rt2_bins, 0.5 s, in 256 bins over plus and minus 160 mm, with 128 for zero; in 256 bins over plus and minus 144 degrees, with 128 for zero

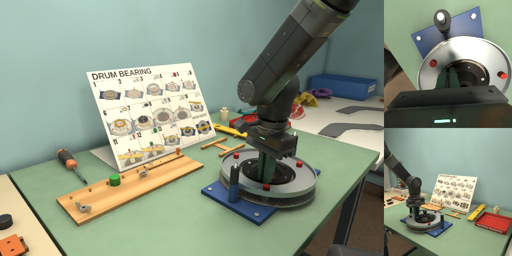R 297 -267 902, 0 0 -100, 72 -69 0, 7. Base. Camera 320 348 1239, 24 -91 -34, -96 -27 2

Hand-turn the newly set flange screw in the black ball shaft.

0 129 127 128 128 128 113 203 128 128 128
